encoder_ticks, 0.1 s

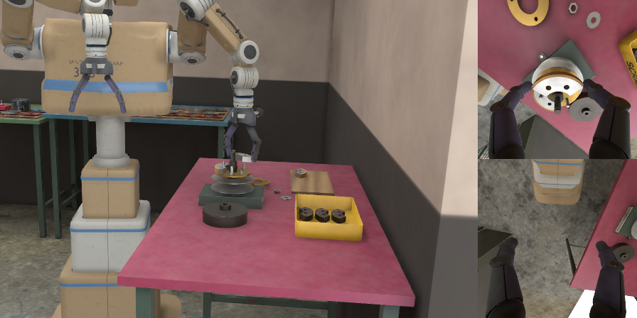R joints 127 -10 -98 98 -70 33 111, 284 7 280, 0 0 -100, 0 100 0, 126, tips 0 -74 146, 0 74 147. L joints 124 -2 131 125 41 8 19, 281 435 144, 0 0 -100, 73 68 0, 83, tips 0 51 146, 0 -49 147. Torso joints 540. Base. Camera 1871 270 513, -97 10 -23, 9 100 3
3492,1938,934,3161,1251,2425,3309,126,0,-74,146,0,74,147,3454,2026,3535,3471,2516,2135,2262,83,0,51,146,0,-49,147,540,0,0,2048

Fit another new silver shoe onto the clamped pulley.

3492,1939,934,3161,1251,2425,3309,126,0,-74,146,0,74,147,3454,2024,3535,3472,2514,2137,2267,68,0,42,146,0,-37,147,540,0,0,2048
